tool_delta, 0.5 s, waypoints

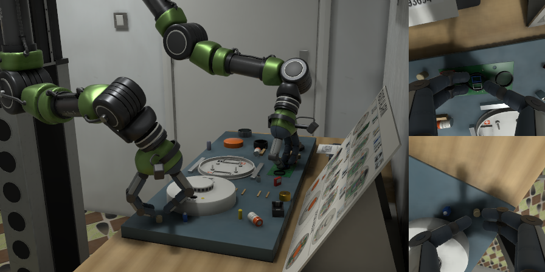R -100 391 789, -5 100 -4, -98 -5 -19, 16, tips 0 -17 130, 12 16 130, -12 16 130. L 194 402 1064, 2 100 2, -57 2 -82, 22, tips 0 19 128, 12 -20 130, -12 -20 131. Base. Camera 431, -1 28 96, 100 3 0

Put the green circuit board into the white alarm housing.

R499500505500500511501t500500500i500500500m500500500 L495503469500500523485t500499499i500503499m500502499 B500500500
